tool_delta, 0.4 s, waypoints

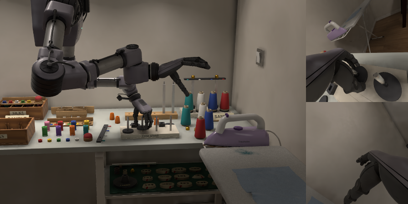R 154 285 1344, 82 57 -10, 58 -81 10, 96, tips 15 -12 123, 26 105 124, 5 106 125, -16 106 122, -40 102 103. L -52 647 1901, 1 100 -1, -77 1 63, 49, tips 15 -13 124, 23 -76 126, 5 -78 125, -12 -43 56, -28 -40 50. Base. Camera 704, 0 26 96, 100 -1 0

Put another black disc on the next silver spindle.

R500501500500500500500t500500500i500500500r500500500 L500500515500500499485t501488499i500505499m500506499r500500500l500500500 B500500500
